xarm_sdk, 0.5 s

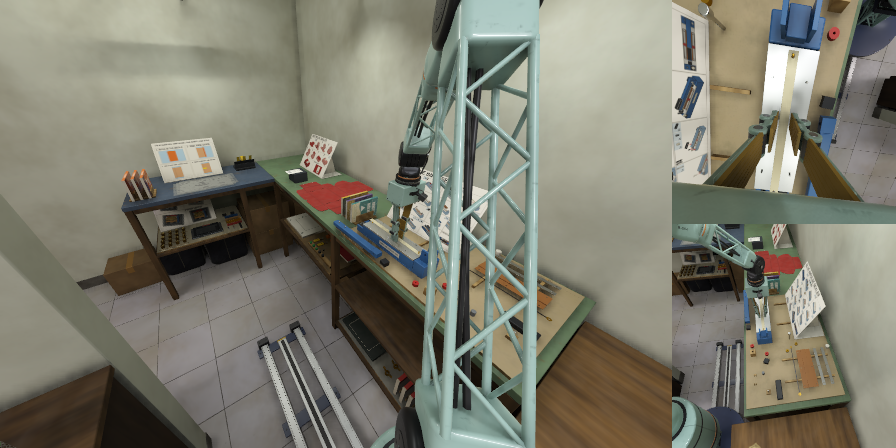R 584 -483 102, 0 0 -100, 0 100 0, 24. Base. Camera 56 162 648, 72 -45 -53, -53 -85 0
arm.set_servo_cartesian([584.3, -483.3, 101.7, 179.8, 0.1, -179.7])
arm.set_gripper_position(114)
base.move(0.0, 0.0, 0.0)

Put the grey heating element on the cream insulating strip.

arm.set_servo_cartesian([531.6, -503.5, 155.0, 179.9, 0.2, -179.7])
arm.set_gripper_position(101)
base.move(-0.1, 0.0, 0.0)
